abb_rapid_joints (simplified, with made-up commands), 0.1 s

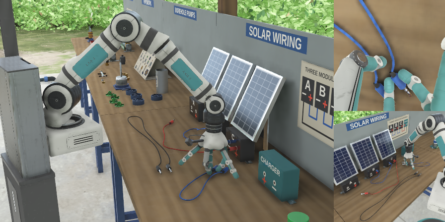R joints 37 40 99 -5 44 -60, 486 -344 15, -6 -3 -100, 90 44 -7, 29, tips 0 -21 145, 112 -36 130, 14 18 146, -14 18 146, -110 -36 132. Torso joints 679. Base. Camera -403 -1512 719, 49 82 -31, 85 -52 -3
MoveAbsJ [37.3,39.7,98.6,-5.1,43.5,-59.8], v10, fine, tool0;
g_MoveTo 28.8;
Set_thumb [0.0,-20.9,145.4];
Set_index [112.2,-36.2,129.7];
Set_middle [14.1,18.2,145.6];
Set_ring [-14.1,18.4,145.6];
Set_little [-110.1,-35.7,131.8];
Set_torso [678.6];
Set_base [0.0,0.0,0.0];

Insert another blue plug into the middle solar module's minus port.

MoveAbsJ [37.3,39.8,98.5,-5.4,43.6,-59.5], v20, fine, tool0;
g_MoveTo 24.4;
Set_thumb [0.0,-19.9,144.4];
Set_index [106.8,-34.3,134.0];
Set_middle [13.1,18.2,144.6];
Set_ring [-13.1,18.4,144.5];
Set_little [-104.1,-33.7,136.8];
